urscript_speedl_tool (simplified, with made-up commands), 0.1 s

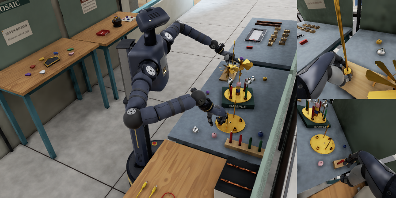R 249 918 1026, 0 100 0, 97 0 24, 32, tips 15 23 125, 24 70 125, 6 70 125, -10 41 66, -21 39 60. L 548 1065 1846, 16 86 -49, -95 0 -31, 9, tips 15 -31 124, 15 -65 125, 6 -44 71, -10 -40 63, -21 -39 56. Base. Camera 1103, -6 58 81, 99 11 0

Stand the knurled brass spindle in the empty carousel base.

right: speedl(in_tool([0.000, 0.000, 0.000, 0.00, 0.00, 0.00]), a=5)
right: rq_move(170)
right: set_thumb([0.000, 0.000, 0.000])
right: set_index([0.000, 0.000, 0.000])
right: set_middle([0.000, 0.000, 0.000])
right: set_ring([0.000, 0.000, 0.000])
right: set_little([0.000, 0.000, 0.000])
left: speedl(in_tool([0.046, -0.001, -0.078, 0.00, 0.00, 0.00]), a=5)
left: rq_move(255)
left: set_thumb([0.000, 0.000, 0.000])
left: set_index([0.000, 0.000, 0.000])
left: set_middle([0.000, 0.000, 0.000])
left: set_ring([0.000, 0.000, 0.000])
left: set_little([0.000, 0.000, 0.000])
set_base([0.000, 0.000, 0.00])
